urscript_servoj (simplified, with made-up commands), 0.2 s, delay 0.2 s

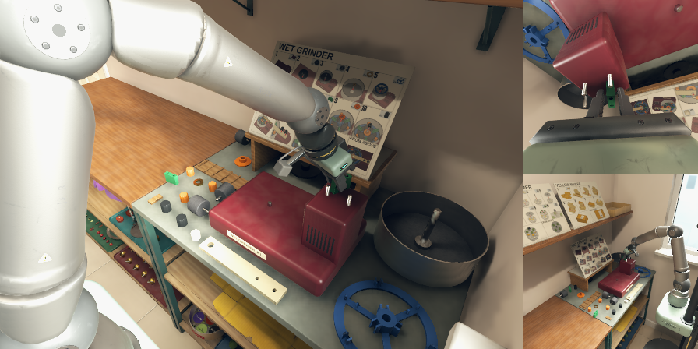R joints 13 15 -1 110 -5 27 10, 579 -144 1074, 45 -16 -88, 34 94 0, 24. Torso joints 535. Base. Camera 62 -350 1494, 62 50 -60, 63 -78 0
servoj([0.2322, 0.2588, -0.0139, 1.9148, -0.0885, 0.4757, 0.1705])
rq_move(199)
set_torso([0.535])
set_base([0.000, 0.000, 0.0000])

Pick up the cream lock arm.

servoj([0.2724, 0.1822, 0.0205, 1.9070, -0.0396, 0.5548, 0.0495])
rq_move(189)
